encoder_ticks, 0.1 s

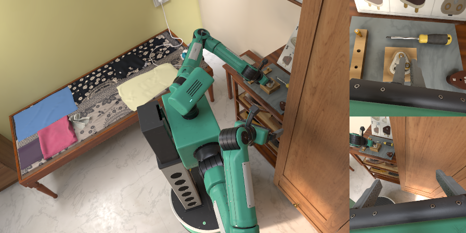R joints 12 106 63 134 -50 79 26, 284 -246 549, 68 39 -62, 61 -78 17, 110. L joints 92 63 -109 124 -143 66 85, 594 308 103, 67 9 -74, 13 -99 0, 11. Torso joints 556. Base. Camera 25 -734 1391, -4 62 -78, 95 -23 -23
2183,3255,2769,3572,1477,2948,2348,110,3091,2761,811,3459,416,2798,3018,11,556,0,0,2048

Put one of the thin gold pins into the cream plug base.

2183,3255,2768,3572,1477,2948,2348,110,3075,2757,808,3454,398,2792,3028,0,556,0,0,2048
